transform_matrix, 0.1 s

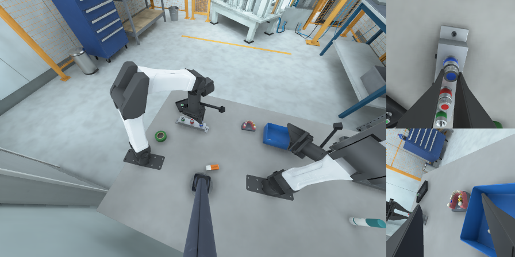R 316 -360 981, 70 67 -27, 35 -64 -69, 75. L 304 58 917, -1 1 -100, -99 17 2, 18. Camera -93 15 1481, 52 11 -85, 22 -98 0
right matrix: 0.627 0.347 0.698 0.316 -0.386 -0.639 0.665 -0.360 0.677 -0.687 -0.266 0.981; gripper: 0.075
left matrix: -0.168 -0.986 -0.014 0.304 -0.986 0.168 0.011 0.058 -0.009 0.016 -1.000 0.917; gripper: 0.018

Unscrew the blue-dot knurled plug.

right matrix: 0.627 0.347 0.698 0.316 -0.386 -0.639 0.665 -0.360 0.677 -0.686 -0.266 0.981
left matrix: -0.164 -0.986 -0.014 0.304 -0.986 0.164 0.011 0.057 -0.009 0.016 -1.000 0.917; gripper: 0.032
